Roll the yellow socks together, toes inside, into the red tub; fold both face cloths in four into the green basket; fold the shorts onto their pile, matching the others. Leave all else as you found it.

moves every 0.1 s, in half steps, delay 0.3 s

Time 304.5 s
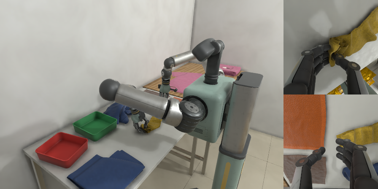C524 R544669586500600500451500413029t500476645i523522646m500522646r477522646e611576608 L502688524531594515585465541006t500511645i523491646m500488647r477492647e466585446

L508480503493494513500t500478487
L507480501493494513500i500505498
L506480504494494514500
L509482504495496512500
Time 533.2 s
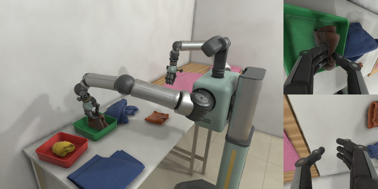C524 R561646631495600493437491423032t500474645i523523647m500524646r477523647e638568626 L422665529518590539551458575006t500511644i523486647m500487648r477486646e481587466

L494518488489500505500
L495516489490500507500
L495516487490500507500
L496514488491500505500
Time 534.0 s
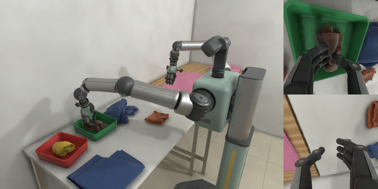C524 R561646631495600493437491423032t500474645i523523647m500524646r477523647e638568626 L418673523512595528554469579006t500511644i523486647m500487648r477486646e482590470

hold
hold
hold
hold
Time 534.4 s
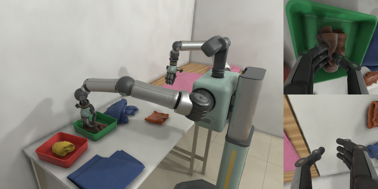C524 R561646631495600493437491423032t500474645i523523647m500524646r477523647e638568626 L417675522511596524554474580006t500511644i523486647m500487648r477486646e482590471

hold
L504500498
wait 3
L503502496499500503500
L502506495497500504500
L501508493495500503500
L502512495493500504500
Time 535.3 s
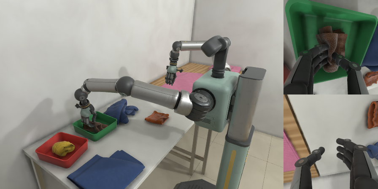C524 R561646631495600493437491423032t500474645i523523647m500524646r477523647e638568626 L417676522510596524554474580006t500511644i523486647m500487648r477486646e482590471

L499514494494500505500
L499514494494500505500
L501514493494500505500
L502512495494500505500
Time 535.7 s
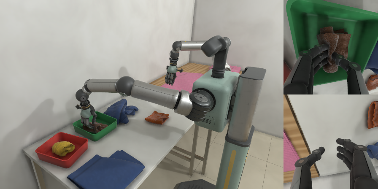C524 R561646631495600493437491423032t500474645i523523647m500524646r477523647e638568626 L417678521508598520555479581006t500511644i523486647m500487648r477486646e482590472

L500510496493500504500
L500510496493502504500
L500510496493502504500
L502512495493500504500
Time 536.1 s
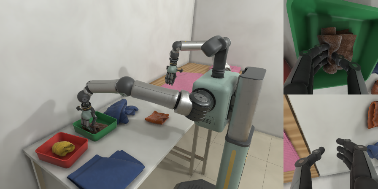C524 R561646631495600493437491423032t500474645i523523647m500524646r477523647e638568626 L416681520504599515556485582006t500511644i523486647m500487648r477486646e482591472

L502510495493500504500
L502510495493500504500e503524523
L502510495e505524522
L502510495496500500500e502516517
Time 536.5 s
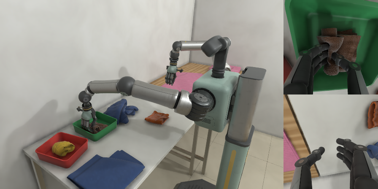C524 R561646631495600493437491423032t500474645i523523647m500524646r477523647e638568626 L415684520501600510557491582006t500510643i523486647m500487648r477486646e483592476

L502508495e500514513
hold
hold
hold
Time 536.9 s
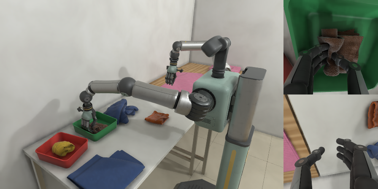C524 R561646631495600493437491423032t500474645i523523647m500524646r477523647e638568626 L415684520500600507557494582006t500510643i523486647m500487648r477486646e483594478

L502506495496498502500t500509502i500498500m500497498r500498500
L502506495493498504500t500514502i500494500m500492498r500495500
L502504495490500507500t500520502i500489500m500488498r500491501
L503502496488500508500t500521502i500486500m500486499r500491501
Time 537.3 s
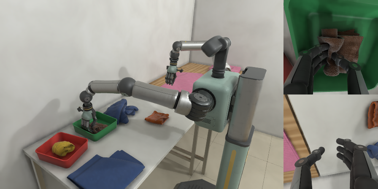C524 R561646631495600493437491423032t500474645i523523647m500524646r477523647e638568626 L415684520500600506557495582006t500510643i523486647m500487648r477486646e483594478

L503500496487500509500t500519501i500488500m500490500r500493500e506514526
L504498498487500509500t500516501i500496500m500497501
L503500496487500509500i500501500m500502500
L501498493487500509500t500508501i500503500m500503501
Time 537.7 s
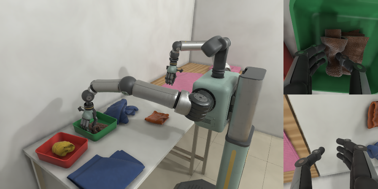C524 R561646631495600493437491423032t500474645i523523647m500524646r477523647e638568626 L415684519495600499556504583033t500525644i523475646m500475646r477478647e484593480

L501496493488500506500t500505501
L501496493488500506500t500502501
L501498493490500507500t500499501
L501498493494500505500t500497501
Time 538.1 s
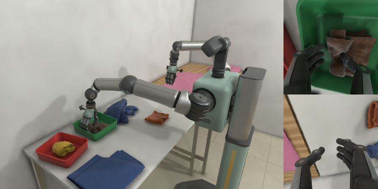C524 R561646631495600493437491423032t500474645i523523647m500524646r477523647e638568626 L414683518488599490556515582043t500534645i523474646m500474646r477475647e485593484

Lt500495500
Lt500494500
Lt500494500
Lt500494500
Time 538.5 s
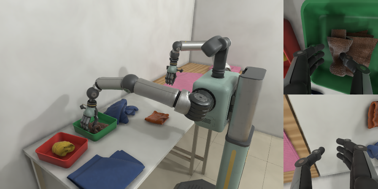C524 R561646631495600493437491423032t500474645i523523647m500524646r477523647e638568626 L414682518485598484555522580041t500534645i523475646m500475647r477475647e486593487

Lt500495500
Lt500496500
Lt500497500
hold
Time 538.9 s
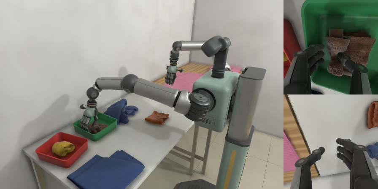C524 R561646631495600493437491423032t500474645i523523647m500524646r477523647e638568626 L414682518485597484555522580035t500528645i523475646m500475647r477475647e486593487

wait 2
L504502498498500501500
L504502500
L506500504496500502500t500501499
L507500505496500504500t500502500
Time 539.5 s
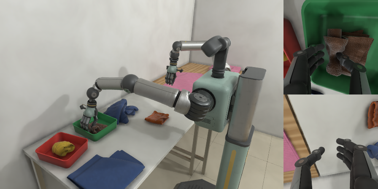C524 R561646631495600493437491423032t500474645i523523647m500524646r477523647e638568626 L414682517485597484555522580032t500525645i523475646m500475647r477475647e487593487

L508502507496500504500
L510502506496500502500t500504500
L509506504t500504501
L506508504498500501500t500505501
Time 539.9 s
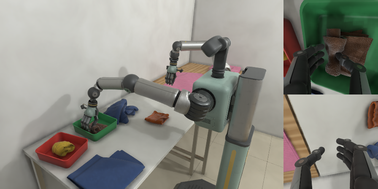C524 R561646631495600493437491423032t500474645i523523647m500524646r477523647e638568626 L415682519482597481554526580031t500523644i523475646m500475647r477475647e488593489

L504508500
L504508500t500506501
Lt500507502
hold
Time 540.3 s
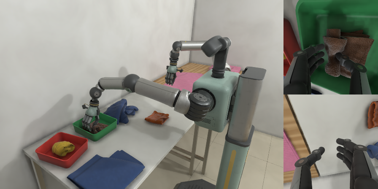C524 R561646631495600493437491423032t500474645i523523647m500524646r477523647e638568626 L416683520482596479554528579031t500523644i523475646m500475647r477475647e488594491

Lt500509503
hold
Lt500510503
L504506500t500510503
L506504504
L510502506t500511502
L512502510
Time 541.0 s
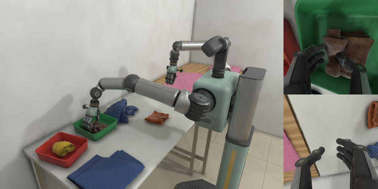C524 R561646631495600493437491423032t500474645i523523647m500524646r477523647e638568626 L416683520482596479554528579032t500524644i523475646m500475647r477475647e488594491

L513504512t500510502
L512504510t500509502
L512506510
L513506512
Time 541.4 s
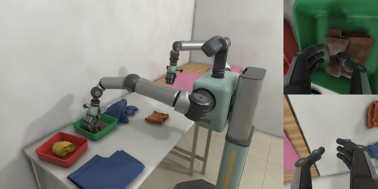C524 R561646631495600493437491423032t500474645i523523647m500524646r477523647e638568626 L417683522482596479554527579035t500527645i523475646m500475647r477475647e489594492

L512506510
L511506508
L510506506
L508506503t500507501
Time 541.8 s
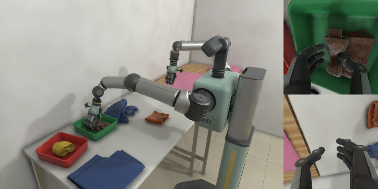C524 R561646631495600493437491423032t500474645i523523647m500524646r477523647e638568626 L419683525482596479554527580035t500528645i523475646m500475647r477475647e490594494

hold
hold
Lt500507502
hold
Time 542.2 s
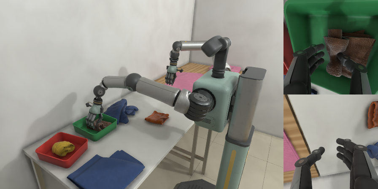C524 R561646631495600493437491423032t500474645i523523647m500524646r477523647e638568626 L420683526482596479554528580035t500528645i523475646m500475647r477475647e490594495

L504504498t500506502
L504502500
L504502500498502501500
L504500500495502503500
L506496499495500503500t500505501
L507496501496500504500
L504494500496500504500t500504501
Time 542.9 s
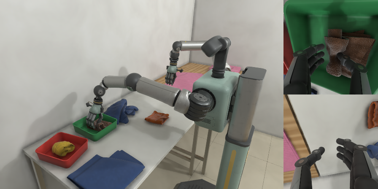C524 R561646631495600493437491423032t500474645i523523647m500524646r477523647e638568626 L420682527481596478554529579035t500527645i523475646m500475647r477475647e491594496

L503494496495500503500
L502494495495500503500t500502500
L499496494496500504500
L497498490496500504500t500500499
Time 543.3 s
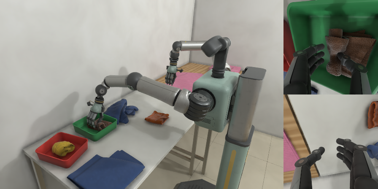C524 R561646631495600493437491423032t500474645i523523647m500524646r477523647e638568626 L421681527479595475554532578036t500529646i523475646m500475647r477475647e492593497

L498498487495500503500
L495498487495500503500t500498500
L496498488496500504500t500498500
L498498487496500504500t500498500
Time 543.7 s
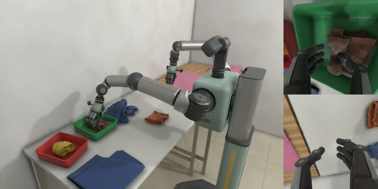C524 R561646631495600493437491423032t500474645i523523647m500524646r477523647e638568626 L420680527476593471553537576037t500530645i523475646m500475647r477475647e493595499

L498498487496500502500t500498500
L495498487496500502500t500498500
L495498487497500504500
L495496485497500504500
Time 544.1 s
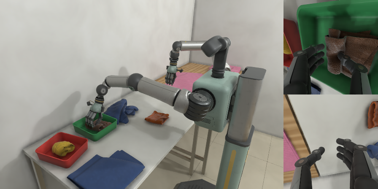C524 R561646631495600493437491423032t500474645i523523647m500524646r477523647e638568626 L419680525474591468552541575036t500528645i523475646m500475647r477475647e493596500

L494494483t500499500
L494496483
L493496481
L493496481
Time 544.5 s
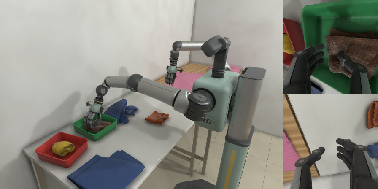C524 R561646631495600493437491423032t500474645i523523647m500524646r477523647e638568626 L417679523472590466551544574034t500527645i523475646m500475647r477475647e493597500

L495496482
L496496484
L496498488
L498498492
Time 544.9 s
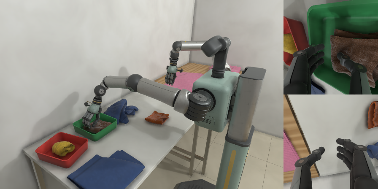C524 R561646631495600493437491423032t500474645i523523647m500524646r477523647e638568626 L415679519472590466551544574034t500526645i523475646m500475647r477475647e491596497

hold
L504498494
hold
hold
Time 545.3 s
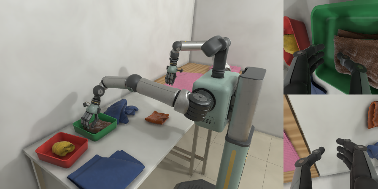C524 R561646631495600493437491423032t500474645i523523647m500524646r477523647e638568626 L414678518472590466551544574034t500526645i523475646m500475647r477475647e491596497

L503500496
hold
L504492498502500499500t500498500i500503500m500503500r500503500
L506476499505500497500t500496499i500501500m500503499r500502500
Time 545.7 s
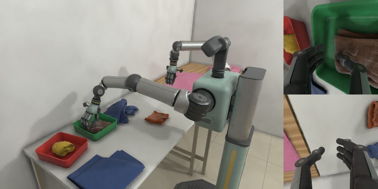C524 R561646631495600493437491423032t500474645i523523647m500524646r477523647e638568626 L414678517472590466551544574034t500526645i523475646m500475647r477475647e491596496

L510460502509500495500t500498500m500502500r500501500
L514448506512500494500t500498500i500501500m500501500
L522446513516500492500t500500501r500501500
L531450520516500492500t500501500
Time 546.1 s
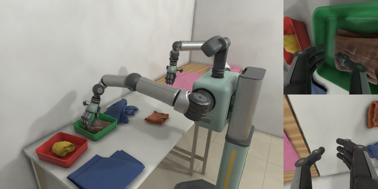C524 R561647631495600493437491423032t500474645i523523647m500524646r477523647e638568626 L414675518473591468552541575030t500524645i523476646m500477647r477477646e491594496

L538458526515500495500t500501500i500501500
L544466529513500495500
L545468531512498494500
L545470531512498494500
